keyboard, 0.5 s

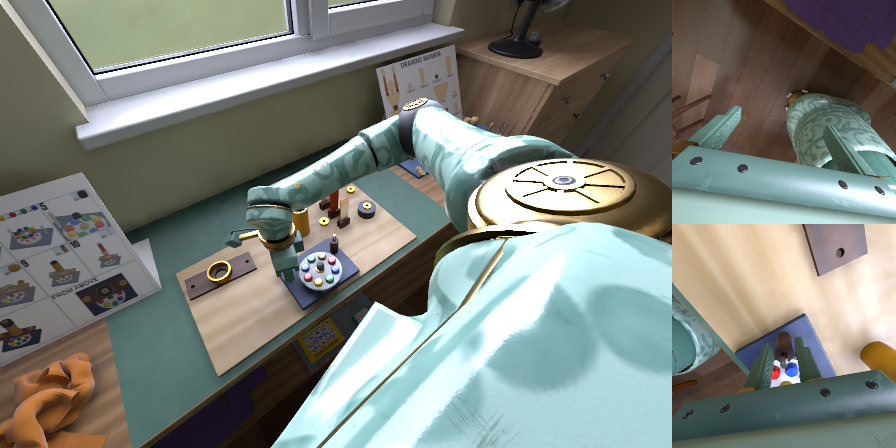R -113 540 320, 0 100 0, -35 0 94, 29. L -308 654 -216, 0 100 0, 61 0 79, 110. Base. Head -52 49. Camera 1326, 0 76 65, 100 0 0

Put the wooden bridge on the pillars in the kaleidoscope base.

R> a3 r33
